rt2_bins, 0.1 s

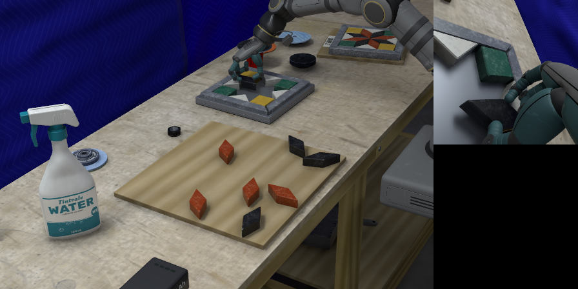R 627 11 34, -2 3 -100, 73 69 1, 17, tips 15 18 91, 15 58 92, 5 37 53. Base. Camera -273 1466 802, 50 -72 -49, -83 -55 -4

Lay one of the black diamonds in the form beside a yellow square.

0 128 128 127 128 128 128 248 128 128 128 128 128 128 128 128 128 128 128 128
